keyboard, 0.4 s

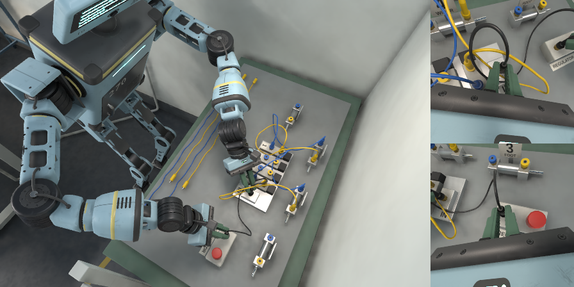R 15 854 196, 68 73 -6, -9 -1 -100, 11. L 105 856 344, 29 72 -62, -90 0 -43, 11. Base. Camera 939, -1 86 52, 100 1 0

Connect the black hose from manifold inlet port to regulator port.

R> d1 r3 x11 L> a1 f12 w1 i1 x11
